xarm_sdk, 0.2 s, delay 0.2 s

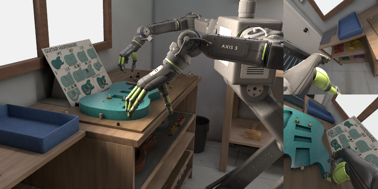R 494 -380 127, -1 1 -100, 89 46 0, 29, tips 16 24 124, 24 68 125, 6 67 124, -10 40 65, -22 39 59. L 418 420 185, 0 0 -100, -99 -11 0, 96, tips 15 12 123, 21 -106 124, 4 -106 125, -13 -107 122, -28 -104 102. Base. Camera 468 1281 496, -3 -96 -29, -100 3 1
right.set_servo_cartesian([493.8, -379.7, 126.6, -179.7, -0.5, 117.2])
right.set_gripper_position(255)
right.move_thumb(15.6, 24.0, 124.0)
right.move_index(23.6, 68.4, 125.1)
right.move_middle(6.1, 67.2, 124.4)
right.move_ring(-10.0, 40.4, 65.3)
right.move_little(-21.6, 39.1, 59.2)
left.set_servo_cartesian([418.2, 420.0, 184.5, 179.9, 0.1, -83.4])
left.set_gripper_position(850)
left.move_thumb(15.0, 12.0, 123.1)
left.move_index(21.1, -105.7, 124.2)
left.move_middle(4.0, -106.2, 125.3)
left.move_ring(-12.5, -106.9, 121.5)
left.move_little(-28.1, -104.4, 102.2)
base.move(0.0, 0.0, 0.0)

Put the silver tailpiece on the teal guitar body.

right.set_servo_cartesian([489.4, -478.0, 111.2, -180.0, -0.1, 138.5])
right.set_gripper_position(274)
right.move_thumb(14.7, 23.9, 124.6)
right.move_index(23.3, 70.2, 125.8)
right.move_middle(6.1, 70.0, 125.0)
right.move_ring(-10.0, 40.4, 66.4)
right.move_little(-21.5, 39.1, 60.1)
left.set_servo_cartesian([418.2, 419.9, 184.6, 179.9, 0.0, -83.4])
